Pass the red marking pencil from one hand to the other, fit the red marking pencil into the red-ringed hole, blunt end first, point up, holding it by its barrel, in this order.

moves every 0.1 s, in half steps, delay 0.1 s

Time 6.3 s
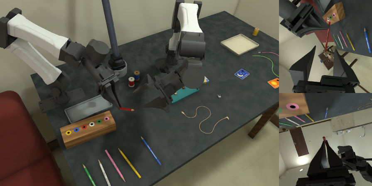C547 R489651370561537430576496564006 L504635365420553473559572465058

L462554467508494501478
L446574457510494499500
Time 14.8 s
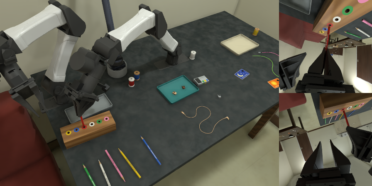C547 R423651360560553439575491566028 L452656362452566443576500435006

hold
L503542500505502493500
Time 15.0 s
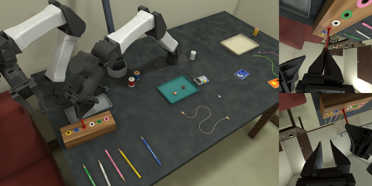C547 R423651360560553439575491566028 L452658361452567443576500435006

L509548508509502489500
L511550509
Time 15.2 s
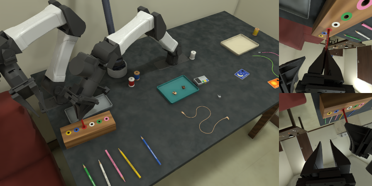C547 R423651360560553439575491566028 L452658361452567443576500435006

L511550509
hold
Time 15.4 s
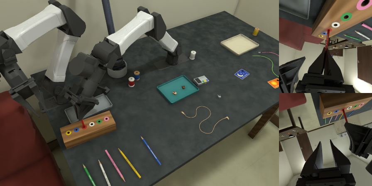C547 R423651360560553439575491566028 L452659361452568444576499435006

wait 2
L509518498504500502500
L505494488498498513500
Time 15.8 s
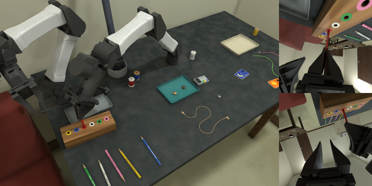C547 R423651360560553439575491566028 L452659361452568444576499435006

L505496488496498517500
L506498489496498517500
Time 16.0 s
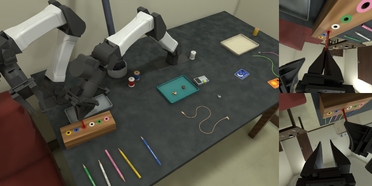C547 R423651360560553439575491566028 L453662361452567444576501435006

L509494492
L509488495497498511500
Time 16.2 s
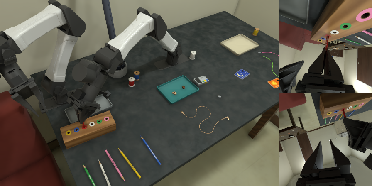C547 R423651360560553439575491566028 L453664361450567445576503435006

L509482495
hold
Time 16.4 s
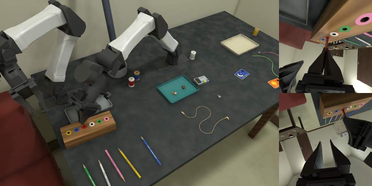C547 R423651360560553439575491566028 L453664361449566444576504435006

hold
L507482496496498504530
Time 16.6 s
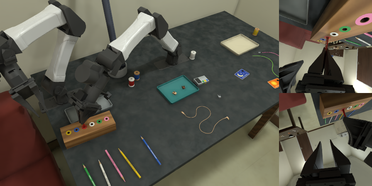C547 R423651360560553439575491566028 L453664361449565445576505435006

hold
hold
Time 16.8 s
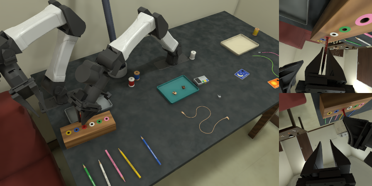C547 R423651360560553439575491566028 L454665361449566445576505435036

hold
L504468499496498504500
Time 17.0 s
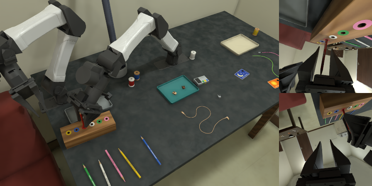C547 R423651360560553439575491566028 L454666361449566445576505435036

L509468508497500503500
L520458522499500501500
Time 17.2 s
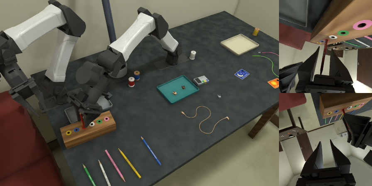C547 R423651360560553439575491566028 L454666361449566445576505435036

L535442539
L544428549
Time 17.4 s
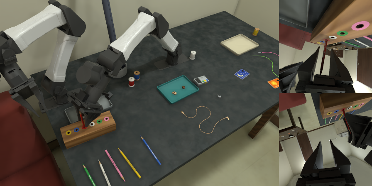C547 R423651360560553439575491566028 L455665363449567446576505435036

L549418553
L547422547
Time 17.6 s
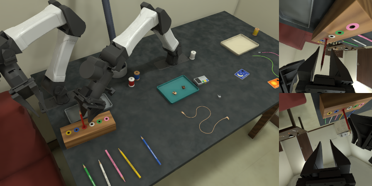C547 R423651360560553439575491566028 L458662366449567446576505435036

L540440539
L532464530
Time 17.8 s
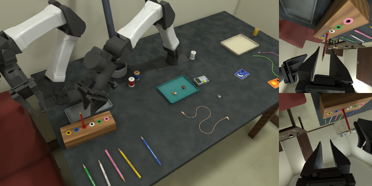C547 R423651360560553439575491566028 L461654369448564444576505435036

hold
hold
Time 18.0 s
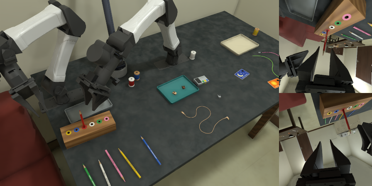C547 R423651360560553439575491566028 L462652370448564443576505435036

hold
hold
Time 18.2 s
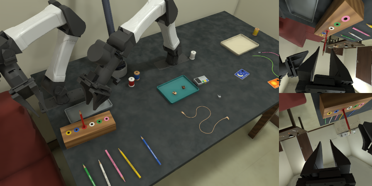C547 R423651360560553439575491566028 L462653371448565444576505435036

hold
hold
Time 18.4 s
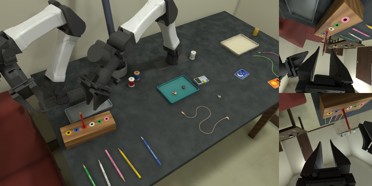C547 R423651360560553439575491566028 L462653371448565444576505435036

hold
hold
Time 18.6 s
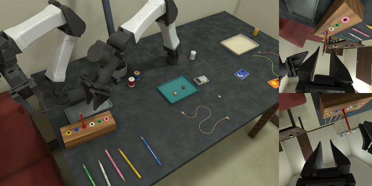C547 R423651360560553439575491566028 L462653371448565444576505435036

hold
hold
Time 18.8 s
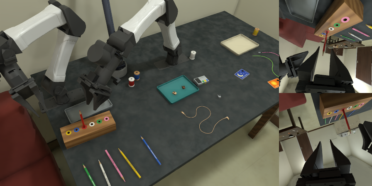C547 R423651360560553439575491566028 L462653371448565444576505435036

hold
hold
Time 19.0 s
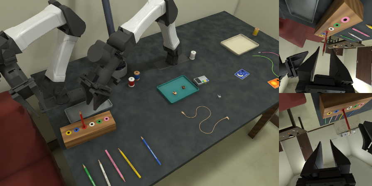C547 R423651360560553439575491566028 L462653371448565444576505435036

done
